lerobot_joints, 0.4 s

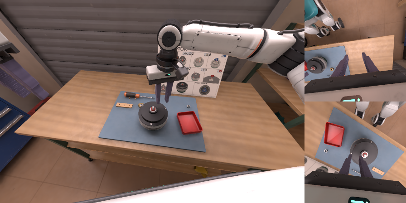R joints 98 30 -90 100 97 -92 -115, 448 -101 164, 1 0 -100, -9 100 0, 30. L joints 112 60 -84 101 106 -112 -151, 420 320 291, 0 0 -100, 27 96 0, 56. Torso joints 383. Base. Head -8 49. Camera 147 -11 509, 65 -9 -75, -14 -99 0
{"right_j1.pos": 98.0, "right_j2.pos": 29.6, "right_j3.pos": -90.2, "right_j4.pos": 99.8, "right_j5.pos": 97.2, "right_j6.pos": -92.3, "right_j7.pos": -115.0, "right_grip.pos": 23, "left_j1.pos": 112.0, "left_j2.pos": 60.1, "left_j3.pos": -84.5, "left_j4.pos": 101.0, "left_j5.pos": 106.1, "left_j6.pos": -111.6, "left_j7.pos": -151.2, "left_grip.pos": 43, "t1.pos": 383.4, "forward.pos": 0.0, "left.pos": 0.0, "turn_left.pos": 0.0, "pan.pos": -8.2, "tilt.pos": 49.0}

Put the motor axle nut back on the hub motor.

{"right_j1.pos": 98.3, "right_j2.pos": 42.6, "right_j3.pos": -91.8, "right_j4.pos": 98.0, "right_j5.pos": 96.6, "right_j6.pos": -93.0, "right_j7.pos": -113.8, "right_grip.pos": 23, "left_j1.pos": 111.9, "left_j2.pos": 60.1, "left_j3.pos": -84.5, "left_j4.pos": 101.0, "left_j5.pos": 106.0, "left_j6.pos": -111.6, "left_j7.pos": -151.2, "left_grip.pos": 43, "t1.pos": 383.9, "forward.pos": -0.1, "left.pos": 0.0, "turn_left.pos": 0.0, "pan.pos": -8.2, "tilt.pos": 49.0}
